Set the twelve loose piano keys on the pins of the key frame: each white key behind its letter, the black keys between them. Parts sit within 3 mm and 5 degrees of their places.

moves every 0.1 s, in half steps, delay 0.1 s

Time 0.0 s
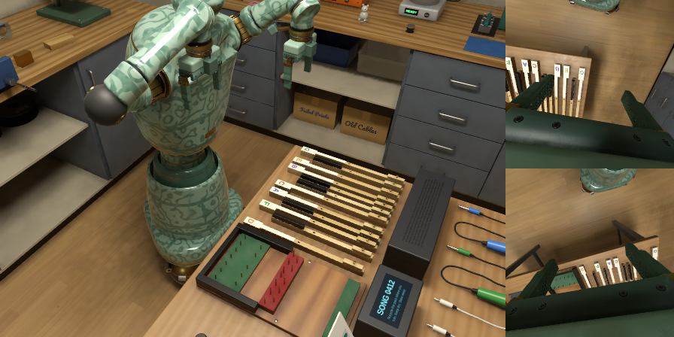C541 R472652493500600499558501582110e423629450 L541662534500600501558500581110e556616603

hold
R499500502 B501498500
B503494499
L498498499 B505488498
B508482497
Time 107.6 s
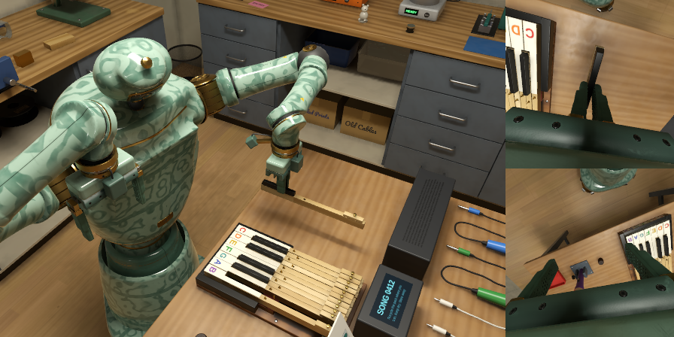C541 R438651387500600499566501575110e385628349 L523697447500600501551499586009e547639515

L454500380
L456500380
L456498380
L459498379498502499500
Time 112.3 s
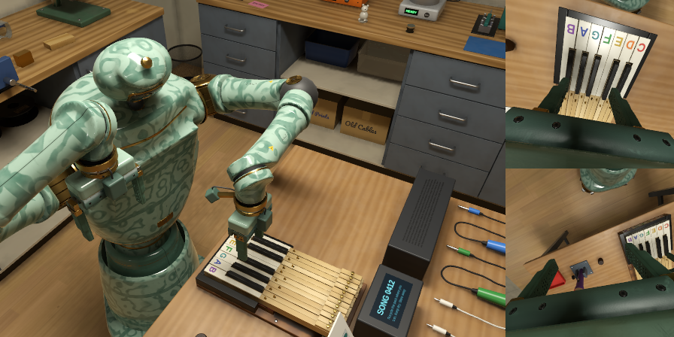C541 R438651387500600499566501575110e385629349 L503693404500600499551501586066e533634470

L506446591
L505452582
L503464562
L502476542
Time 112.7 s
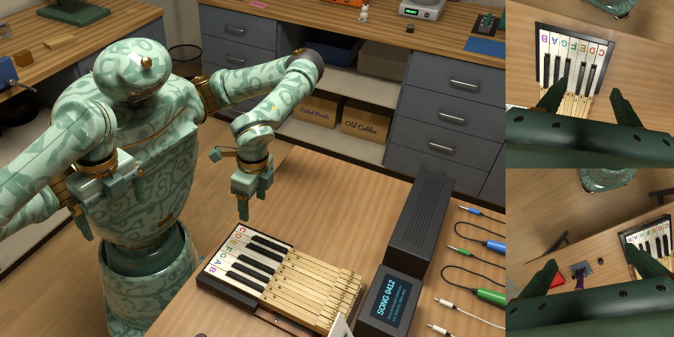C541 R438651387500600499566501575110e385629349 L505682422500600499551501586070e538626487

L502488522
hold
L499498502
hold
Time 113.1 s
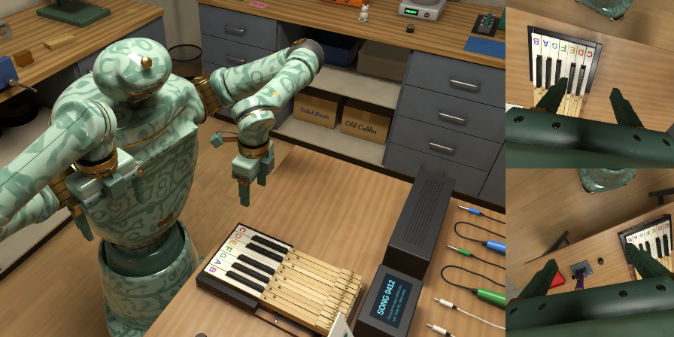C541 R438651387500600499566501575110e385629349 L505679428499600499551501586070e539623493

hold
hold
hold
hold
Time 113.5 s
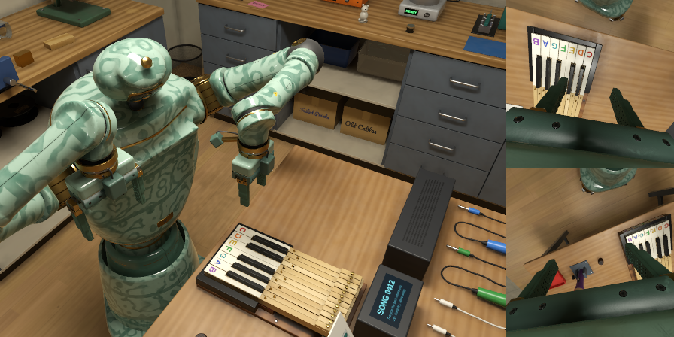C541 R438651387500600499566501575110e385629349 L505679428499600500551501586070e538623493

hold
hold
hold
hold
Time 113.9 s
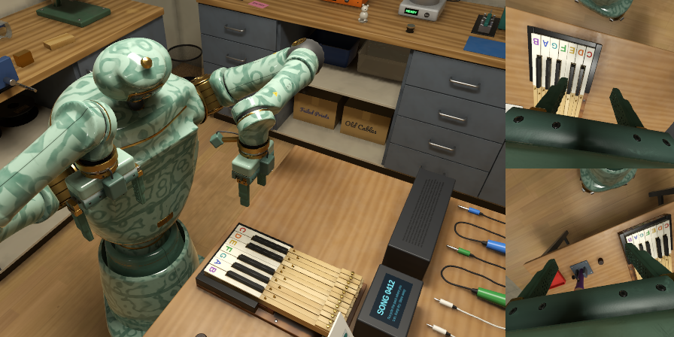C541 R438651387500600499566501575110e385629349 L505679428499600500551501586070e538623493

done
